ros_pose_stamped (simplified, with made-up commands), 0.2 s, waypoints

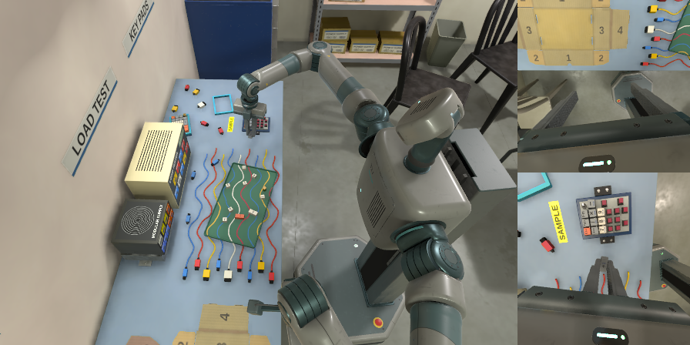R 462 -501 60, 0 1 -100, -92 39 0, 16. L 429 335 273, 0 0 -100, 0 -100 0, 128. Base. Camera 512 476 1119, -5 -58 -81, -100 10 -1
right_pose: {position: {x: 0.4623, y: -0.5011, z: 0.0596}, orientation: {x: -0.552, y: 0.834, z: 0.003, w: 0.001}}
right_gripper: {position: 0.0160}
left_pose: {position: {x: 0.4294, y: 0.3355, z: 0.2732}, orientation: {x: -1.000, y: -0.001, z: 0.001, w: 0.000}}
left_gripper: {position: 0.1280}
base: {forward: 0.0000, left: 0.0000, turn_left: 0.000}

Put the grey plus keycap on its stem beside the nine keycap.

right_pose: {position: {x: 0.4438, y: -0.5658, z: 0.0594}, orientation: {x: -0.457, y: 0.889, z: 0.000, w: -0.002}}
right_gripper: {position: 0.0130}
left_pose: {position: {x: 0.4295, y: 0.3357, z: 0.2731}, orientation: {x: -1.000, y: -0.001, z: 0.001, w: 0.000}}
base: {forward: 0.0000, left: 0.0002, turn_left: 0.000}
